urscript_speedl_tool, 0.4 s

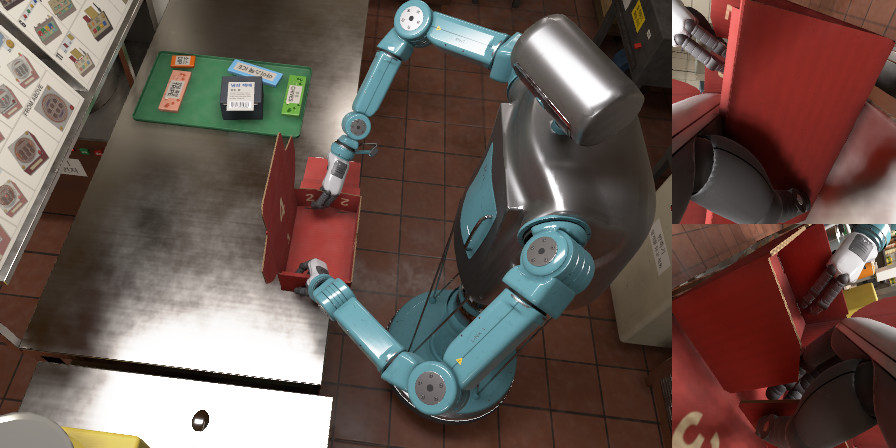R 11 1224 865, -45 89 -3, -13 -10 -99, 14, tips 15 32 124, 21 61 126, 4 62 125. L -34 1239 620, -55 83 7, -13 1 -99, 4, tips 14 -34 124, 22 -53 125, 3 -53 125. Base. Camera 2115, 4 84 54, 100 -4 0

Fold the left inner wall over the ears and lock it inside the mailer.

speedl(in_tool([0.000, 0.000, 0.000, 0.00, 0.00, 0.00]), a=5) # right
rq_move(243) # right
set_thumb([0.000, 0.010, 0.000]) # right
set_index([0.000, -0.017, 0.000]) # right
set_middle([0.000, -0.014, 0.000]) # right
speedl(in_tool([0.006, 0.004, 0.004, 0.00, 0.00, 0.00]), a=5) # left
rq_move(255) # left
set_thumb([0.003, 0.000, -0.002]) # left
set_index([0.000, 0.000, 0.000]) # left
set_middle([0.001, 0.001, -0.003]) # left
set_base([0.000, 0.000, 0.000])
